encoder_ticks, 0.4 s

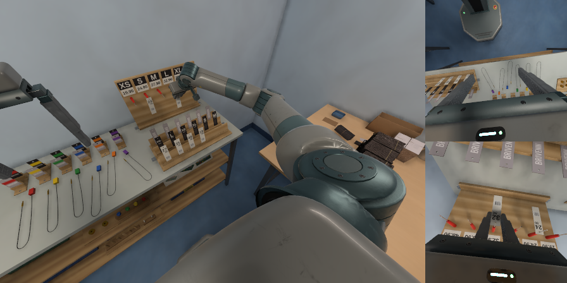R joints 65 44 -58 92 -137 70 -137, 829 -324 179, 70 0 -71, 0 100 0, 27. L joints 117 35 -87 116 -62 96 -97, 473 131 373, 0 0 -100, 0 100 0, 128. Torso joints 706. Base. Camera 119 -47 620, 53 -39 -75, -60 -80 0
2792,2547,1387,3099,488,2849,488,27,3377,2446,1056,3369,1339,3144,947,128,706,0,0,2048

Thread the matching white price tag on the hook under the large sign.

2803,2531,1384,3059,492,2836,469,24,3376,2446,1056,3368,1339,3144,946,128,706,0,0,2048
